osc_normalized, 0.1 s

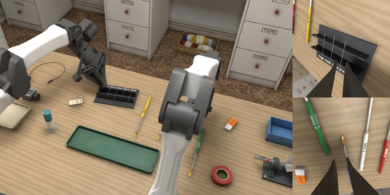R 430 -354 856, 20 -1 -98, 9 100 1, 20. L 510 3 861, 2 -59 -81, -2 81 -59, 16. Camera -261 -332 1642, 68 15 -71, 23 -97 2

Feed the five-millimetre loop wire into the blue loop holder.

[0.030, 0.011, -0.033, 0.002, 0.007, -0.001, 0.48, 0.000, 0.000, 0.000, 0.000, 0.000, 0.000, 0.58]
